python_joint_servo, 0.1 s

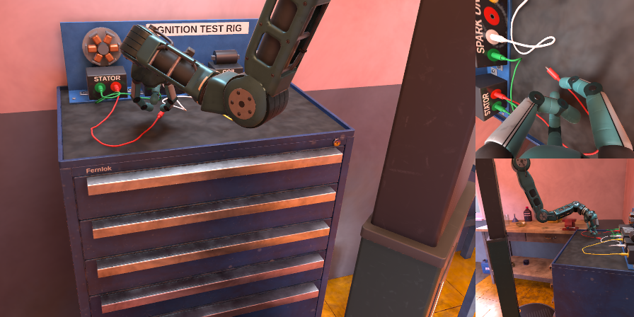R joints -1 12 94 -55 -69 -120, 536 -127 1006, 24 -35 -90, -51 75 -43, 27, tips 0 30 107, 15 9 153, -16 9 153. Torso joints 839. Base. Camera -199 643 1418, 48 -74 -47, -83 -56 5
arm.servo_j([-0.019, 0.204, 1.648, -0.953, -1.199, -2.100])
arm.gripper.move(0.027)
arm.move_thumb(0.000, 0.030, 0.107)
arm.move_index(0.015, 0.009, 0.153)
arm.move_middle(-0.016, 0.009, 0.153)
torso.move(0.839)
base.move(0.000, 0.000, 0.000)

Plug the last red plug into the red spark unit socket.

arm.servo_j([-0.012, 0.206, 1.630, -0.955, -1.184, -2.089])
arm.gripper.move(0.026)
arm.move_index(0.015, 0.008, 0.152)
arm.move_middle(-0.015, 0.009, 0.153)
